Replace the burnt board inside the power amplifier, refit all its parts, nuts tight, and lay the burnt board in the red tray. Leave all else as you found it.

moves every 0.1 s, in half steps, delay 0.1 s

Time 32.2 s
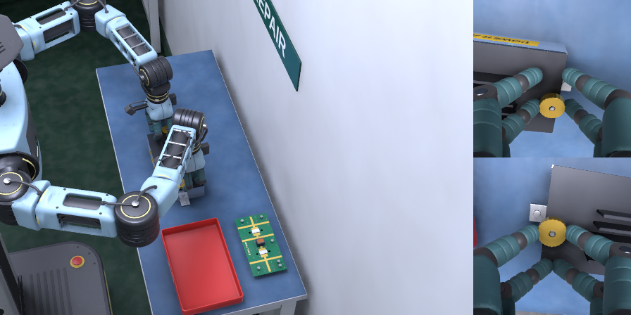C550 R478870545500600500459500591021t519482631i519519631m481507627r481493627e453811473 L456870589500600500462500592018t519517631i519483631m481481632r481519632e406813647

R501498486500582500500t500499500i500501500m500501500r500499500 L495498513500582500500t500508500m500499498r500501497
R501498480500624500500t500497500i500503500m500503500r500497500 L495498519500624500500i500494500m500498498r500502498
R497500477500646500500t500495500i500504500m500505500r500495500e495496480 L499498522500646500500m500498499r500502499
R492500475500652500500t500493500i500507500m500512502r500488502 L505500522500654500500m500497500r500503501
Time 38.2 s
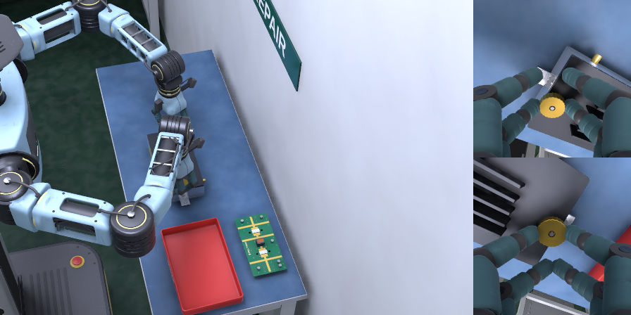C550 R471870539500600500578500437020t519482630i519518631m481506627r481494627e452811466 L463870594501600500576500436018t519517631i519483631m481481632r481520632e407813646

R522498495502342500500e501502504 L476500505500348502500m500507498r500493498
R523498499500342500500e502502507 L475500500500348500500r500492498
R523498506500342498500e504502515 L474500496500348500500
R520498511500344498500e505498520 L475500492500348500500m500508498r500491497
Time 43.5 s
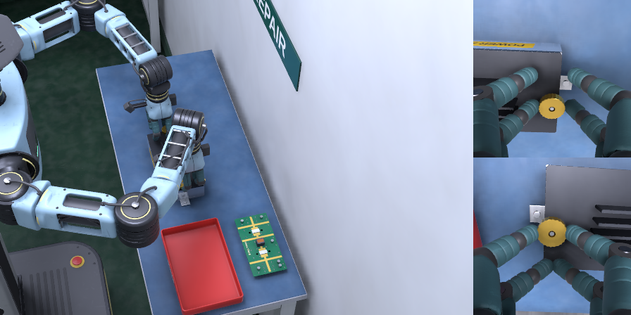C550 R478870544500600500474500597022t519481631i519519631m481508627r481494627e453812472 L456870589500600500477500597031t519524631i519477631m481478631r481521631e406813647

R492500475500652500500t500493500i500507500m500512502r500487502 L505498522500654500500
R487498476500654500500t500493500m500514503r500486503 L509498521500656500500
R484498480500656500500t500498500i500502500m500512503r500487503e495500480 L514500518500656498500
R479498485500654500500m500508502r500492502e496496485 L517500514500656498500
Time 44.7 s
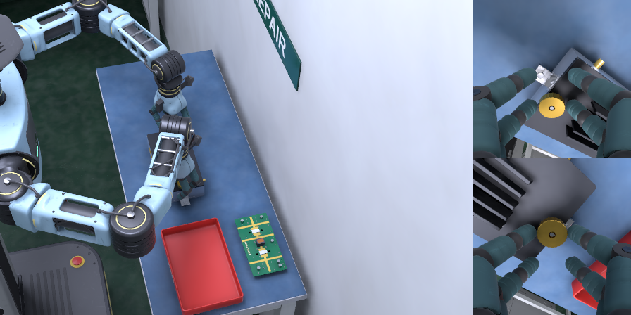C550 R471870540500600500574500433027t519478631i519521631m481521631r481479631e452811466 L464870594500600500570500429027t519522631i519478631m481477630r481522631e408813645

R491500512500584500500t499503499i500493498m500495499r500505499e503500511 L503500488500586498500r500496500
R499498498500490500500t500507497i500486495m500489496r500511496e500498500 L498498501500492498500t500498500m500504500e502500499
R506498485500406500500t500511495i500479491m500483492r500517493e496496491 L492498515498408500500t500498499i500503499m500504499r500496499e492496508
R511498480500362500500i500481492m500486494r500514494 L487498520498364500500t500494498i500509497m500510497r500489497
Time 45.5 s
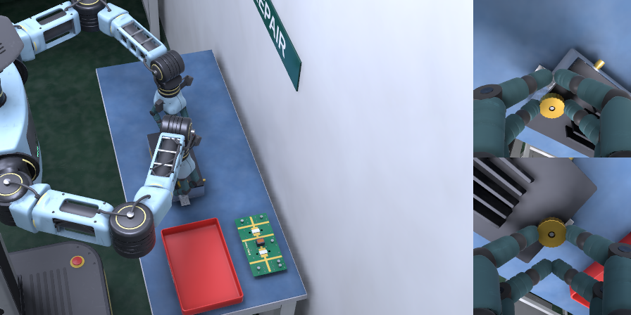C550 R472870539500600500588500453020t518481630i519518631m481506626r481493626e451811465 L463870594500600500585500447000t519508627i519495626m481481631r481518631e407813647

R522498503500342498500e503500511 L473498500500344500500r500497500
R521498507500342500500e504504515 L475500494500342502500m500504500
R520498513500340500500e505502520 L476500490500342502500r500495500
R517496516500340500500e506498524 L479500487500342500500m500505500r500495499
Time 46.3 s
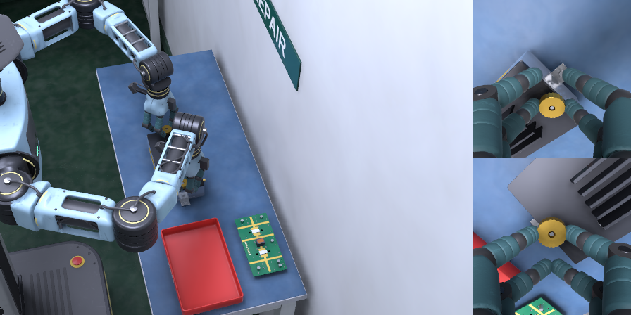C550 R478870542500600500527500596020t519482630i519518631m481506627r481493627e453811470 L456870592500600500536499593018t519517631i519483631m481481632r481520632e405812649

R495498513500412500500t500505499i500491497m500498499r500502499 L497500487498412500500t500508500i500491500m500497498r500503498
R499498498500508500500t500499500i500501500m500501500r500499500 L498500501500506500500t500508500i500492500m500496498r500504498
R500498484500592500500t500498500i500503500m500503500r500497500 L499498514500588500500m500496498r500504498
R497498477500636500500t500496500i500504500m500504500r500496500e496498481 L499498520500632500500m500496500r500504500e497502505
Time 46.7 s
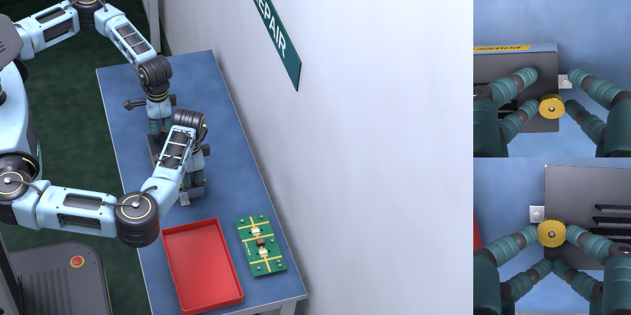C550 R478870545500600500472500596022t519481631i519519631m481506627r481493627e453811472 L456870590500600500481500598031t519524631i519477631m481478631r481521631e406813648

R494498476500650500500t500493500i500506500m500512502r500489502e495496478 L503498521500646500500r500503501e494500507
R489498477500654500500t500493500i500506500m500514503r500487503e495498478 L509498521500650500500
R484498480500656500500t500498500i500503500m500513503r500488503e495500480 L514498518500652500500
R479500483500656500500r500492502e495500480 L517498514500652500500
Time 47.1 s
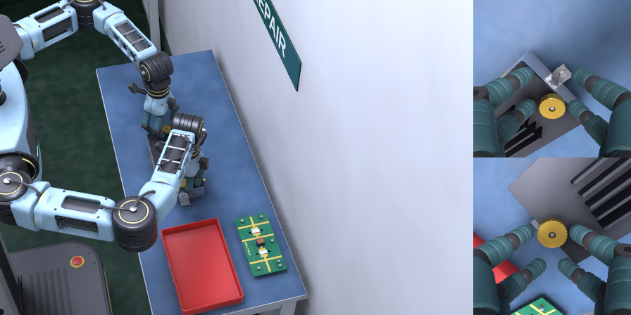C550 R478870541500600500548500588035t519474631i519525631m481516628r481484629e452811469 L457870593500600500554500584035t519526631i519475631m481475631r481525631e404813649

R477500486500658500500m500505502r500495502e496500485 L518500511502652499500
R475498492500658500500m500503501r500497501e497498489 L521498507500652498500
R474498498500656500500e499500496 L520500501500652498500
R475498502500656500500 L522498495500652500500
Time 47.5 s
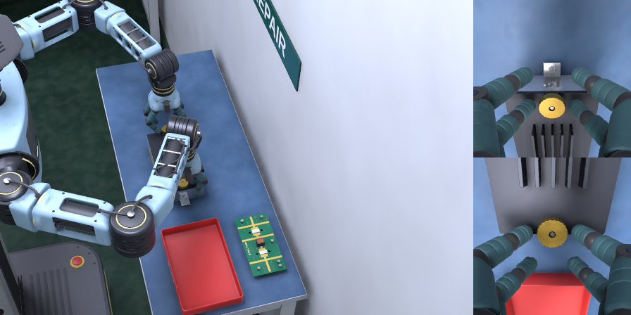C550 R474870539500600500598500518036t519474631i519526631m481524631r481476631e451811465 L460870595500600500599500514035t519526631i519475631m481475631r481526631e405813648

R475500508500656500500r500499500 L519500490500652500500
R476500513500658500500t500502500i500497500m500498500r500502500e502498511 L518498486500652498500t500498500i500502500m500502500r500498500
R479500518500656500500t500504500i500495500m500496500r500505500e504496515 L514498483500652498500t500495500i500505500m500504500r500495500
R485498521500656500500t500504500i500495500m500496500e505494520 L509498480500650498500m500504500
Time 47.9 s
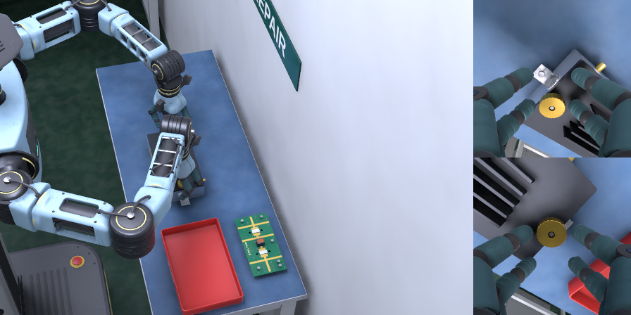C550 R471870540500600500577500436035t519475631i519526631m481525631r481475631e451811466 L464870594499600500575500434035t519525631i519475631m481475631r481525631e407812646

R489498518500622500500t500504500i500495500m500496500r500505500 L506498485500618500500t500495500i500505500m500504500r500495500
R493498511500574500500t500504500i500495500m500496500r500504500 L502498490500572500500t500495500i500505500m500504500r500495500
Rt500504500i500496500m500496500r500503500 L499500496m500504500
Rt500502499i500494498m500496499r500505498 Lt500499499i500504499m500503499r500496499
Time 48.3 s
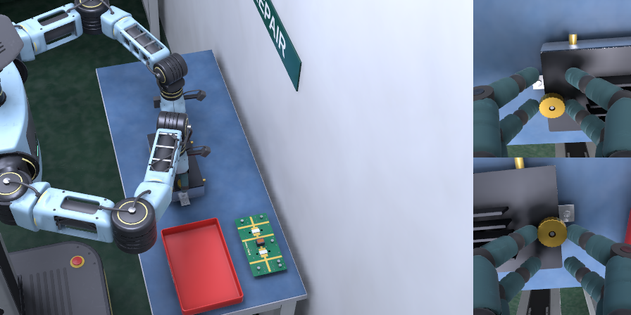C550 R469870542500600500515500401024t519480631i519520631m481520631r481481631e452810468 L465870591500600500515500401022t519519631i519481631m481479631r481520631e409813643

Rt500507497i500487495m500489496r500512495 Lt500496498i500509497m500509497r500490496
R498500500t500512496i500480492m500483493r500517493 Lt500492496i500515494m500516494r500483493
R499500498500486500500t500510497i500483493m500488495r500512495 L498498501500486500500t500492497i500513494m500516494r500483493
R500498492500442500500t500510497i500483494r500507498 L494498509500442500500t500496499i500507497m500514495r500485495
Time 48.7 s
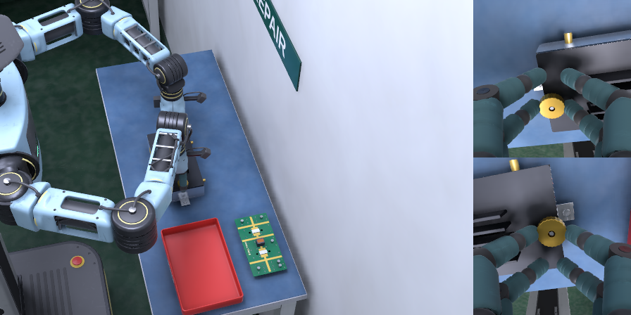C550 R469870543500600500511500401022t519481630i519519631m481513629r481489628e452810468 L465870591500600500511500401012t519515629i519487629m481481630r481519631e409813643

R504498484500396500500i500484494m500497499r500503499 L492498515500398500500t500500501i500501500m500513495r500486495
R509498480500362500500t500509498i500485495m500498500r500502500 L488498518500366498500i500498501r500487496
R513498480500348500500e497502489 L483498519500354498500t500507503i500488505m500502501r500498501
R518498486500344500500t500508498e497498489 L480498516500350500500i500488505
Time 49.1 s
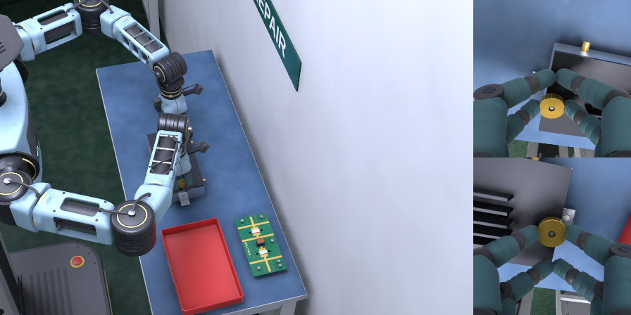C550 R469870541500600500544500410021t519481630i519518631m481507627r481494627e452811466 L465870592500600500544500410000t519511628i519495626m481481630r481519631e408813645

R521500489500344500500i500485495m500498499r500502499e500496500 L477498511500348500500t500505502m500503501
R522500495500344500500i500486495m500499499r500501499e500500500 L476500506500348500500m500504500r500496499
R523500499500344500500t500507498r500501500e502502507 L475500502500348500500r500495499
R523500506500344500500e504502515 L474500496500348500500m500505499
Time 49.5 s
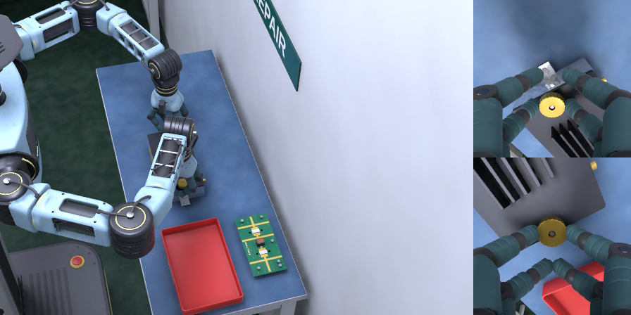C550 R472870539500600500597500476021t519482631i519519631m481507627r481494627e451811465 L462869595500600500596500473017t519517631i519484631m481480632r481520632e406813648

R520498511500342500500e504504515 L475500492500348500500r500494498
R517498514500342500500e505504520 L479500487500348500500m500506498
R514498520500342500500e506504524 L481500483498348501500m500506498r500493498
R509498523500344498500e505500522 L484500480498348501500m500507498
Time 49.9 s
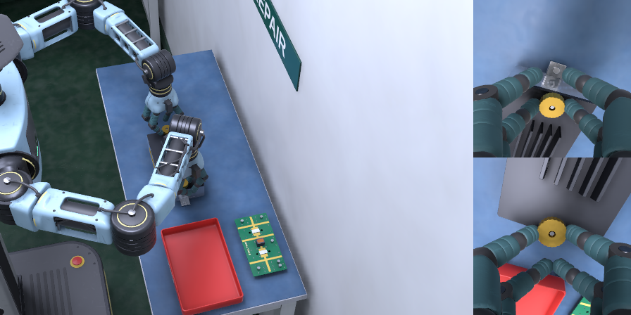C550 R477869540500600500573500568021t519482631i519519631m481508627r481494628e452811467 L458870594501600500577499564018t519517631i519483631m481481632r481519632e404813649

R505498524500344498500e506498526 L489500477498348500500r500493498
R498498524502344500500e505500524 L495500476500348500500m500508498r500492498e513494487
R495498519500372500500t500505498i500491497m500499500e505500520 L498500481500376500500t500508500i500491500m500499498r500501498e515496487
R497500505500460500500t500501500i500498500m500499500r500501500e502502509 L498500493500462502500m500498498r500502498
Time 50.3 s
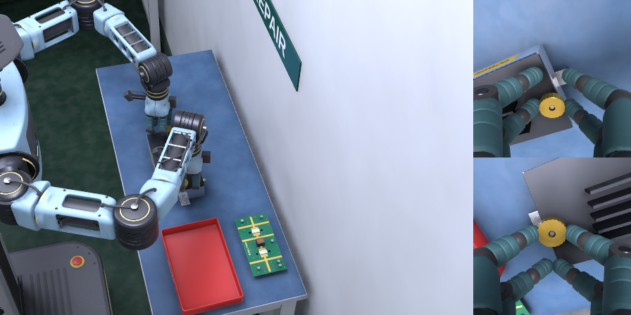C550 R478869543500600500494500600021t519481631i519519631m481508627r481494628e453811471 L456870590501600500503500600018t519517631i519483631m481481632r481519632e405813648

R498500491500552500500t500498500i500502500m500502500r500498500 L496500507500554500500t500507500m500497498r500503498
R499500479500620500500t500496500i500503500m500504500r500496500 L498498518500620500500m500497499r500503499
R495500476500648500500t500494500i500506500m500509501r500490501e495502480 L503498523500646500500m500496500r500504500
R492498475500656500500t500493500i500507499m500512502r500486502e495498478 L509498523500654500500m500497501r500503501
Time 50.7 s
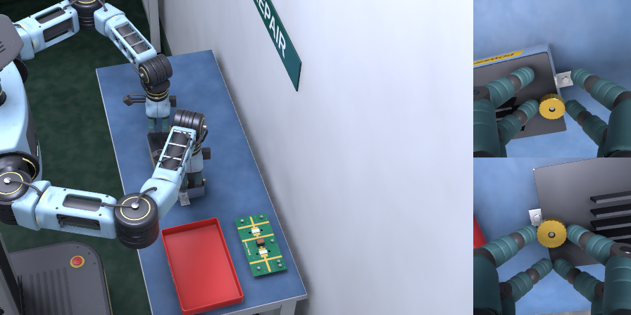C550 R478869543500600500497500600026t519478631i519521631m481509627r481492628e453812471 L456870591500600500507500600035t519525631i519475631m481478630r481522630e405813648

R487498478500658500500t500497500i500504500m500511503r500487503e495494480 L513498522500656500500
R482498481500658500500i500501500m500509502r500490502e495494480 L517498516500656500500
R477500484500658500500t500501500 L518500512500656498500
R476500490500658500500t500501500m500504501 L521498507500656498500
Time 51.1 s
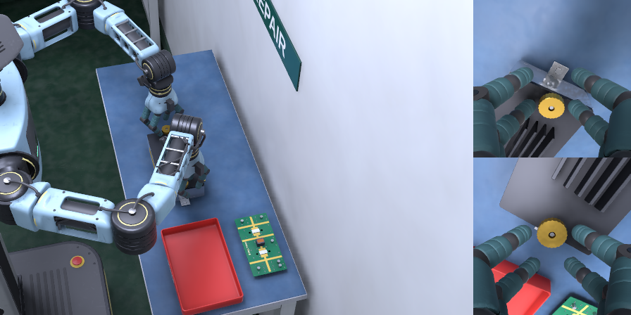C550 R477869540500600500575500566037t519473631i519526631m481522630r481478630e452811467 L458870594500600500580500559035t519526631i519474631m481475631r481525631e404813649

R475500494500658500500 L522500501500658498500
R473498500500658500500e499498498 L522498495500658500500
R474498506500658500500t500505500i500495500m500496500r500504500e501496502 L521500491500658500500t500495500i500505500m500505500r500496500e518496484
R474498512500658500500e502498507 L518498486500656498500
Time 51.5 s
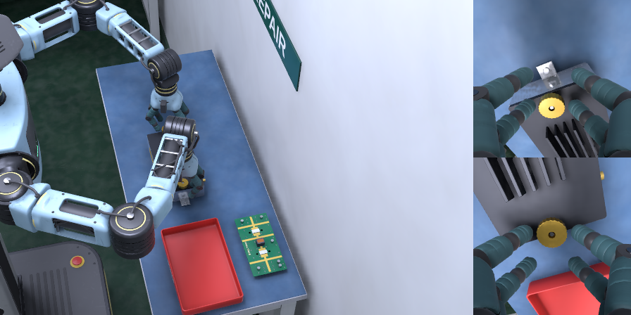C550 R473870539500600500599500483035t519474631i519526631m481525631r481476631e451811465 L462870595500600500597500475035t519526631i519474631m481475631r481525631e406813647

R477500517500658502500t500505500i500495500m500495500e504500515 L514498483500656498500t500495500i500505500m500505500r500496500
R483500521500658502500t500505500i500495500m500496500r500504500e505500520 L509498480500656498500t500495500i500505500m500505500r500496500
R489500518500630500500t500502500i500499500m500498500r500501500 L506498483500628500500i500504500r500496500
R497498505500542500500t500502499i500495498m500496499r500504499 L501498494500540500500t500499499i500502499m500503499r500498499
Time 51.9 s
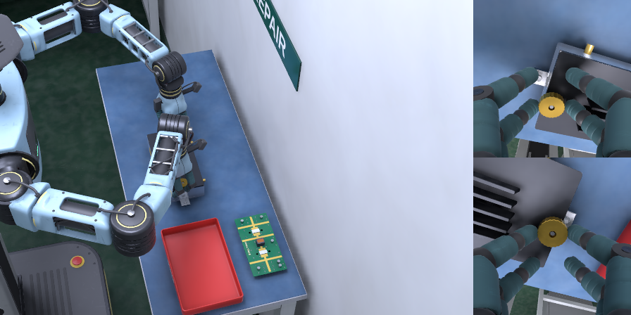C550 R469870541500600500549500413025t519480631i519521631m481520631r481480631e452811467 L465870592500600500543500410024t519520631i519480631m481479631r481521631e408812644

R502498490500448500500t500505498i500490496m500492497r500508497 L496498507500446500500t500497499i500506498m500507498r500494498
R507498481500382500500t500507497i500486495m500489496r500511496e496500485 L490500516500380498500t500494498i500510496m500512496r500489496
R511498480500356500500i500488496e496498485 L483500519500354498500t500494498i500511496m500513495r500488496
R516498483500348500500t500509497i500488496m500494498r500506498e498500491 L480498516500346500500i500507497
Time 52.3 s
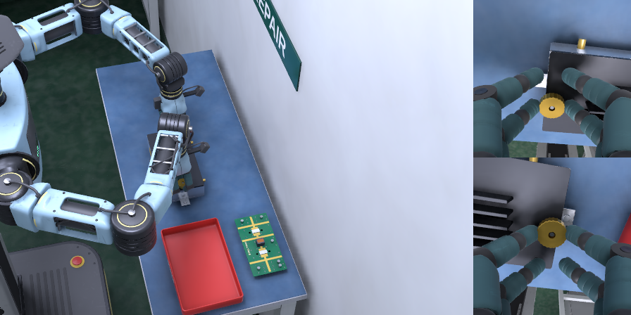C550 R470870541500600500551500414021t519481630i519519630m481513629r481487628e452811466 L465870592500600500545500411013t519515630i519486629m481481631r481520630e408813644

R519498488500346500500e498500493 L476498513500344500500
R520498493500344500500r500502500 L475498508500344500500i500501500m500512496
R523498497502344499500 L475498502500344500500
R522498503500344500500 L474498496500344500500
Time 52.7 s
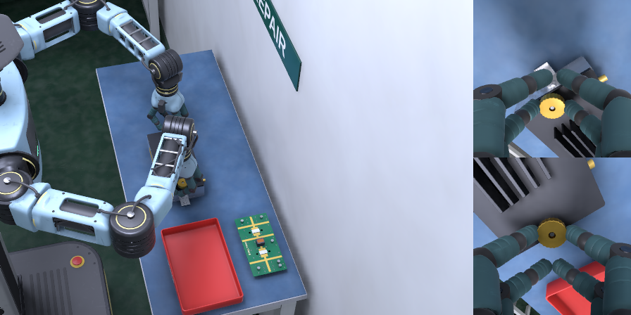C550 R473870539500600500598500482021t519482630i519519630m481508627r481492627e451811465 L461870595500600500597500477003t519512628i519493627m481481631r481519630e406813648

R521498507500344500500e504502515 L475498492500342500500
R520498513500346500500e505498520 L477498486500342500500
R514498518502346500500e506498524 L481500483500342500500
R511498521502346499500e506500524 L484500480498344500500
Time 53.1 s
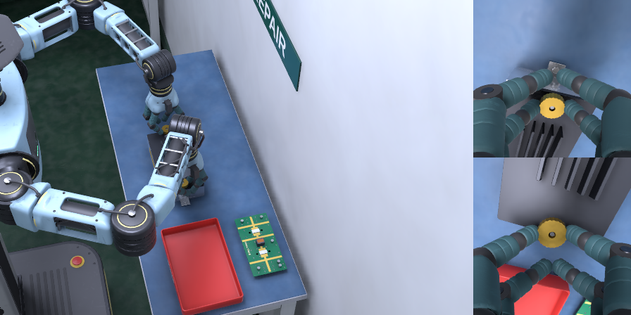C550 R477870540500600500577501564021t519482630i519519630m481508627r481492627e452811467 L458870594500600500580499560003t519512628i519493627m481481631r481519630e404813649

R507498522500344498500e506498526 L489500477498344500500
R501498523500344498500e506498526 L495498476498344500500
R497498522500358500500 L499498477500358502500
R496498516500402500500 L500498484500402502500
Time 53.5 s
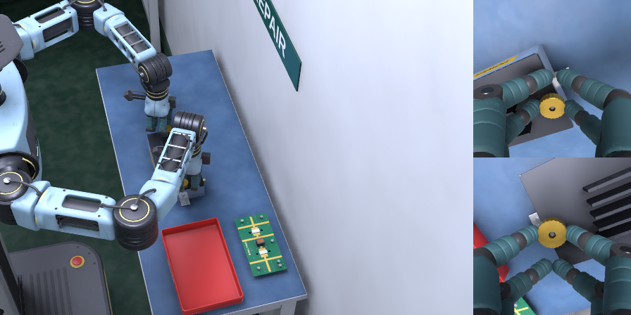C550 R478870543500600500501500600021t519482630i519519630m481508627r481492627e453811471 L456870591501600500504500600003t519512628i519493627m481481631r481519630e405813648

L498500491500448500500
hold
hold
R498498500
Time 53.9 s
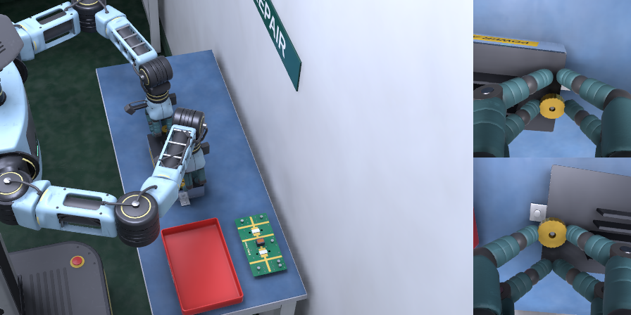C550 R478869545500600500459500591021t519482630i519519630m481508627r481492627e453811473 L456870589500600500462500593003t519512628i519493627m481481631r481519630e406814647

Rt500507498i500489497
R499498494500534500500t500503499i500495499 L497498505500534500500t500502501i500497501m500509497r500491498e497496503
R501500488500582500500t500499500i500501500m500501500r500499500 L497500514500582500500t500507502i500490503m500502499r500498500
R499500479500624500500t500497500i500502500m500503500r500497500 L497500520500624500500t500512502i500484503m500495500r500505500
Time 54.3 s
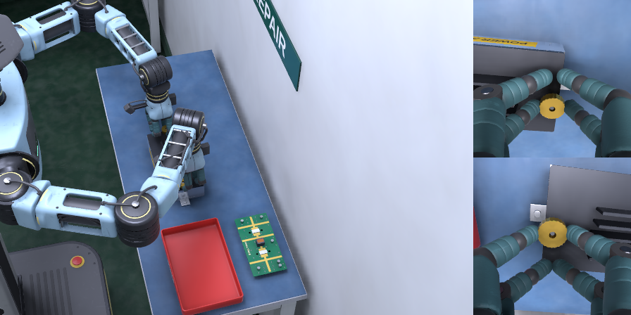C550 R478869545500600500467500594022t519481630i519520631m481508627r481492627e453811472 L456870589500600500470500595005t519513629i519492628m481481631r481520631e406813647

R495500476500646500500t500496500i500504499m500505500r500495500e495500480 L501500523500646500500t500511502i500484503m500493501r500506501
R492500475500652500500t500494500i500506500m500511502r500489502e495498478 L505500522500654500500m500493501r500506501
R487500478500654500500t500496500i500504500m500512503r500487503e495494480 L509498521500656500500m500496500r500503500
R484498480500654500500m500511503r500489503 L514498518500656500500i500498500m500499500e500492502
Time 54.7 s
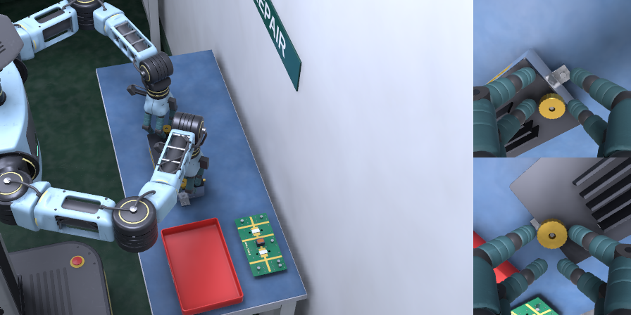C550 R478870541500600500544500590032t519476630i519524631m481515628r481485628e453811469 L457870593500600500547500588033t519525631i519476631m481475631r481525631e404813649

R479498485500654500500m500508502r500492502 L517498514500656500500t500501500
R476498488500654500500t500500501 L520498509500658498500
R475500494500656500500m500503501r500497501 L521498505500658498500
R474500498500656500500 L521498499500658498500
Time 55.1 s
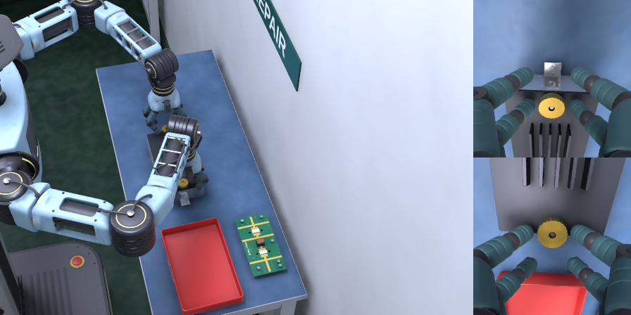C550 R475869539500600500597500524034t519475631i519525631m481524630r481476630e452811466 L460870595500600499598500519035t519526631i519475631m481474631r481526631e405812649

R474500504500656500500t500502500i500498501m500499501r500501501e500502500 L522498495500656498500t500497500i500502500m500503500r500498500
R475500508500654500500t500505500i500496500m500496500r500504500e501496504 L519500488500656498500t500494500i500504500m500505500r500496500
R478498513500654500500t500505500i500496500r500505500e503496511 L516500483500656498500i500504500m500505500r500496500
R481498518500654500500t500505500i500495500m500495500r500505500e504496515 L513500480500656498500t500494500i500504500m500505500r500496500
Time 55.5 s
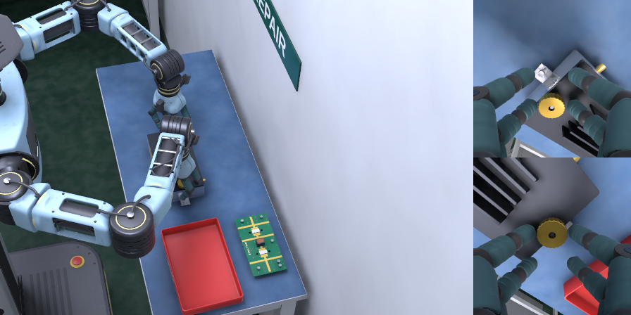C550 R471870539500600500587500450031t519477631i519524631m481524631r481476631e451811465 L463870594500600500584500445031t519523631i519476631m481476631r481524631e407813646

R487498521500652500500t500504500i500495500m500495500r500505500 L510498478500654498500i500504500m500505500r500496500
R491500512500586500500t500501500i500499500m500499500r500501500 L503498488500586500500i500504500r500496500
R499500498500492500500t500504498i500495498m500496498r500505498 L498498501500492500500t500498499i500503499m500504498r500497499
R504500484502410500500t500507497i500490496m500492497r500509496 L492498515500408500500t500500499i500500501m500503499r500499500
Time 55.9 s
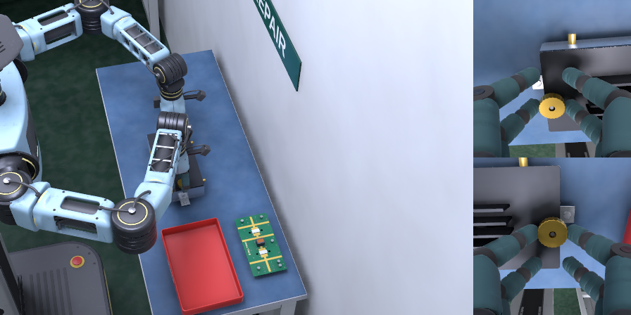C550 R469870542500600500525500403024t519481631i519521631m481519631r481481631e452811468 L465870591500600500518500402020t519517631i519481631m481480632r481520631e409813644

R509500480502366500500t500508497i500487496m500489496r500511496e496502485 L487498520500364498500t500497500i500501500m500502499
R514498483500350500500i500488496m500492497e497500489 L483498519500348500500t500497500i500504500m500501500r500499500
R518498486500346500500t500508497i500488496m500495498e498496493 L480500516500344500500i500505500r500499500
R521498491500346500500 L477500509500344500500t500501500i500502500e486500515
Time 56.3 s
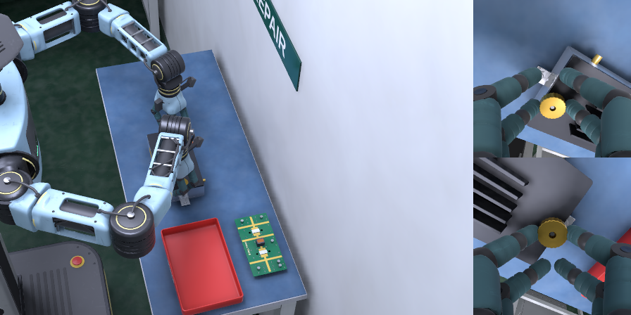C550 R471870539500600500582500442021t519482630i519519630m481509627r481492627e451811465 L463870594500600500578500438015t519514631i519484631m481481631r481521631e407813646

R524498495500346500500t500508498m500499500 L474500506500344500500t500498499i500503499m500506498r500494498e488494514
R522498501500344500500 L473498500500344500500t500494498i500507497m500511497r500489497e491494510
R521498505500344498500 L475498494500344500500t500492497i500510495m500514495r500486495
R520498511500344498500 L476498490500342502500i500508496
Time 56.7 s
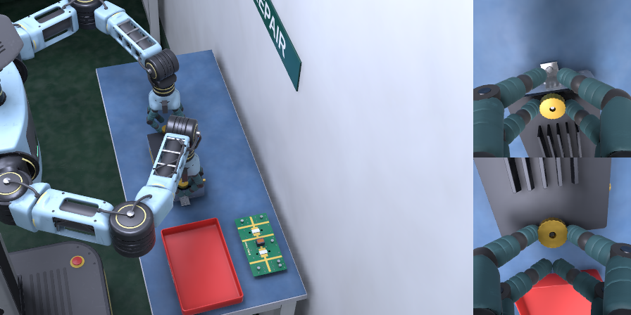C550 R475870539500600500597500525021t519482631i519519630m481508627r481492627e451811466 L460870595501600500598499520005t519510629i519489629m481482631r481520631e405812648

R517498514500344500500 L479498485500342502500i500505498
R514498520500346500500e506504524 L482500481500342502500t500499500
R509498523500346500500e506498526 L487500478500344500500i500502500
R502498525500346500500e506498526 L494500476500344500500t500503501i500496502m500507498r500493498
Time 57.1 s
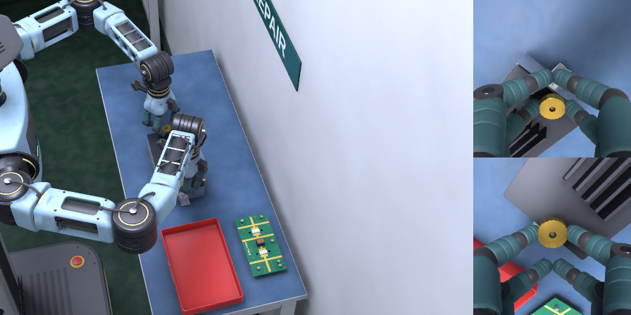C550 R478870541500600500543500590021t519482631i519519630m481508627r481492627e452812468 L456870592500600500546500589000t519507628i519494627m481482631r481519631e404813649

R498498524500346498500e505500522 L497498477500346500500t500504501i500494502m500505498r500495498
R495498519500378498500e504498519 L498498481498378500500t500501500i500499500m500510497r500490497
R495498511500426500500e502502509 L499498487498426500500t500497499i500504498m500514495r500487496
Re501502506 L499498496
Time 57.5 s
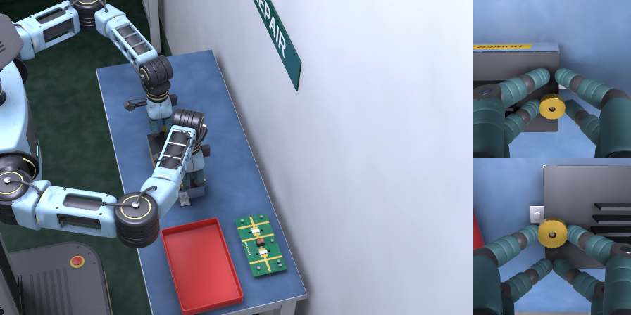C550 R478870545500600500466500594021t519482631i519519630m481508627r481492627e453811472 L456870589500600500469500595003t519510629i519490628m481482631r481519631e406813647

R498496501 L498496500500490500500m500513495
R498496500 L498494500
R498494500
R498492500 L498492500
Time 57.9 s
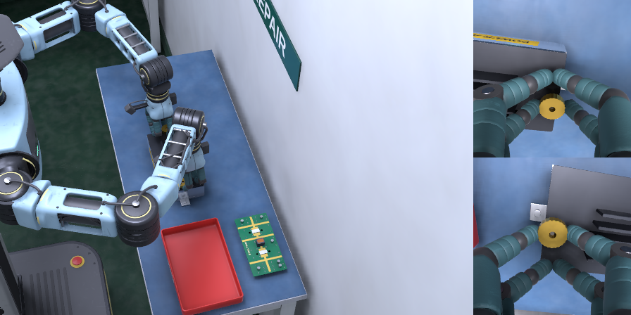C550 R478869545500600500459500591021t519482631i519519630m481508627r481492627e453811473 L456869589500600500462500592000t519507628i519493627m481482631r481519631e406813647

R498490500 L498492500
R498488500 L498488500
R498486500 L498486500
R498480500 L498480500
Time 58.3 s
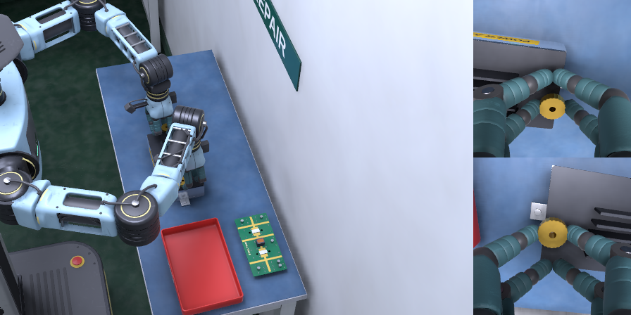C550 R478868545500600500459500591021t519482631i519519630m481508627r481492627e453811473 L456868589500600500462500592000t519507628i519493627m481482631r481519631e406812647

R498478500 L496478501
R498480500 L496480501
hold
L498494500
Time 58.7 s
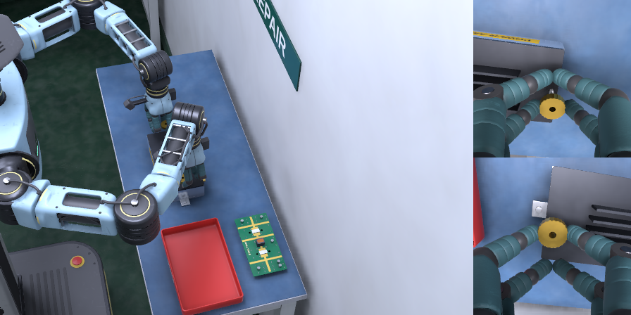C550 R478865545500600500459500591021t519482631i519519630m481508627r481492627e453810473 L456865589500600500462500592000t519507628i519493627m481482631r481519631e406811647

hold
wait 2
R499492498502508500500 L496490501500504500500
R501486494500522500500t500509497i500486495m500498499r500502499 L491482502500514500500t500498499i500503499m500514495r500486495
R508482485500550500500 L479478509500540500500
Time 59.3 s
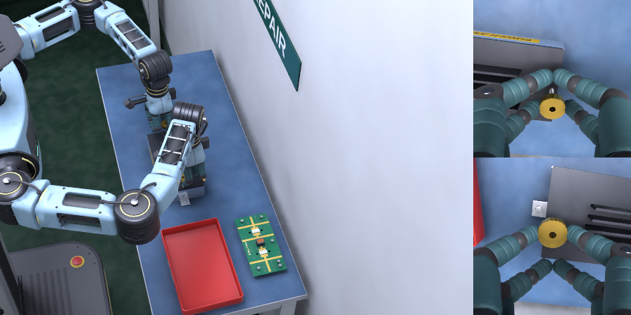C550 R478865545500600500459500591021t519482631i519519630m481508627r481492627e453810473 L456865589500600500462500592000t519507628i519493627m481482631r481519631e406811647

R516482477500578500500e496490485 L465484516500568500500
R522488470500606500500m500499500e495490480 L451500525500598500500t500504501i500494502m500505498r500495498
R525494465500626500500e496494483 L441514531500616500500t500505502i500493503m500504499r500496499
R526506461500636500500e495500478 L435528532500628500500t500503501i500496501m500507498r500493498
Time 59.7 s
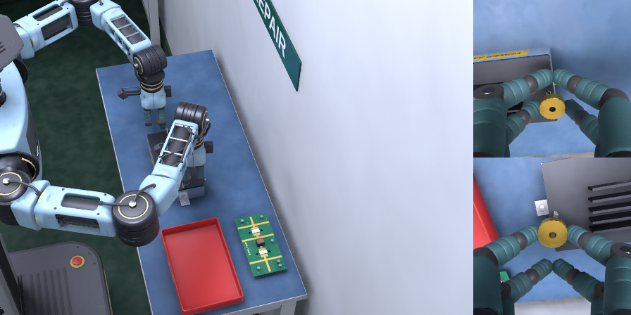C550 R480862542500600500495500600021t519482631i519519630m481507627r481493627e453808471 L452862591500600500493500600000t519508628i519493627m481482631r481519631e403810650

R528516460500642500500e495506478 L434538533500632500500t500497499i500504498m500513496r500487496
R528532460498640500500e496512483 L434546533502632500500t500494498i500508497m500515495r500485495
R527548463498632500500e497518487 L435552532502628500500i500507497
R522564470498610500500 L442552527502616500500t500498499
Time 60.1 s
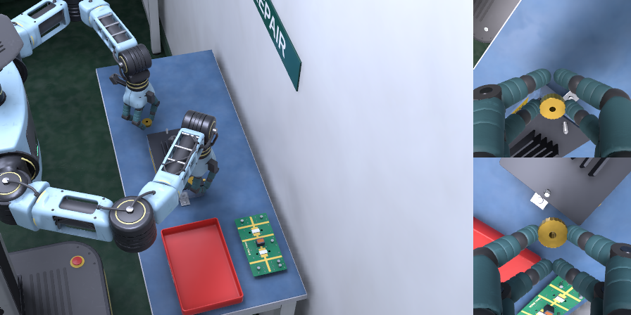C550 R485864536500600500567500574021t519482631i519519630m481507627r481493627e452809467 L441868597500600500561500579000t519508628i519492627m481482631r481519631e394813657

R516574477500582498500 L451550523500598502500t500501500i500499500m500510496r500489496e460514521
R508568485500550498500 L468544515500566502500t500505502i500493503m500504499r500496499
R502554492 L480536507500536500500
R499532496 L489524503t500500501i500500501m500510497r500490497
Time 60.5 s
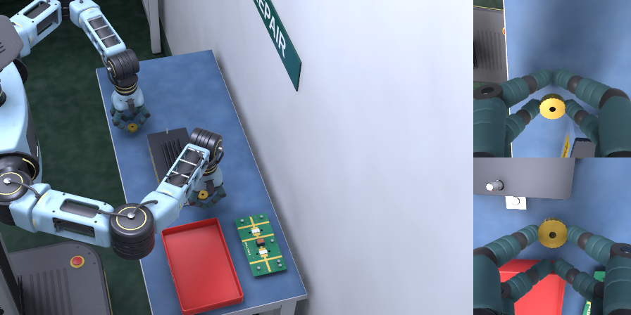C550 R488875532500600500595500530021t519482631i519519630m481507627r481493627e451813465 L433876601500600500594500533001t519509629i519492628m481482631r481519631e387816661

R499514498500502500500 L496512501t500495498i500508497m500515495r500485495
Lm500515494
hold
Li500503498
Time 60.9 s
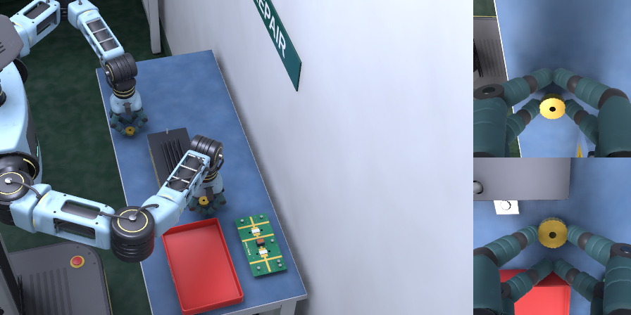C550 R489879531500600500596500527021t519482631i519519630m481507627r481493627e451815465 L432879601500600500596500527000t519507628i519494628m481482631r481519631e386817662

Lt500504502i500494502m500505499r500495499
Lt500505502i500493503m500504499r500496499
Lt500503501i500496501m500507498r500493498
Lt500497498i500504498m500513495r500487495
